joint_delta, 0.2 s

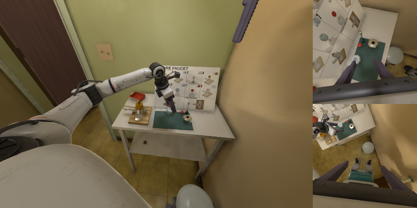R joints 151 -3 -111 47 151 -115 54, 373 2 506, 0 0 -100, 0 -100 0, 128. L joints 70 52 -62 87 -103 80 -2, 592 293 114, 33 -18 -93, -54 -84 -3, 69. Torso joints 394. Base. Head 38 37. Camera 138 54 515, 63 49 -60, 62 -79 0

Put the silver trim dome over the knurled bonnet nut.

L494474489532430480647500 B500500500 E500500
